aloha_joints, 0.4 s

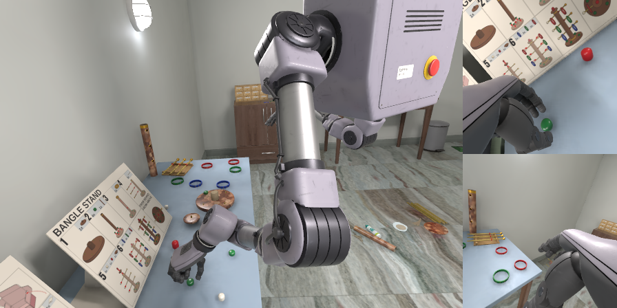R joints 21 3 93 25 -61 4, 639 -201 1012, 24 42 -88, 97 0 26, 96, tips 15 -12 123, 26 105 124, 5 106 125, -16 106 122, -40 102 103. L joints -42 20 103 -27 -52 90, 193 451 789, 0 0 -100, -50 -86 0, 32, tips 15 -23 124, 23 -71 125, 5 -71 126, -11 -40 66, -27 -38 59. Torso joints 564. Base. Camera -384 574 1380, 83 -42 -36, -47 -88 -7
[-0.726, 0.342, 1.794, -0.469, -0.905, 1.570, 0.34, 0.015, -0.023, 0.124, 0.023, -0.071, 0.125, 0.005, -0.071, 0.126, -0.011, -0.040, 0.066, -0.027, -0.038, 0.059, 0.361, 0.044, 1.625, 0.437, -1.064, 0.071, 1.00, 0.015, -0.012, 0.123, 0.026, 0.105, 0.124, 0.005, 0.106, 0.125, -0.016, 0.106, 0.122, -0.040, 0.102, 0.103, 0.564, 0.000, 0.000, 0.000]

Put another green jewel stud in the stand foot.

[-0.703, 0.324, 1.738, -0.491, -0.868, 1.580, 0.22, 0.015, -0.028, 0.124, 0.022, -0.065, 0.125, 0.005, -0.065, 0.126, -0.011, -0.040, 0.066, -0.027, -0.038, 0.059, 0.361, 0.044, 1.625, 0.438, -1.065, 0.071, 1.00, 0.015, -0.012, 0.123, 0.026, 0.105, 0.124, 0.005, 0.106, 0.125, -0.016, 0.106, 0.122, -0.040, 0.102, 0.103, 0.564, 0.000, 0.000, 0.000]
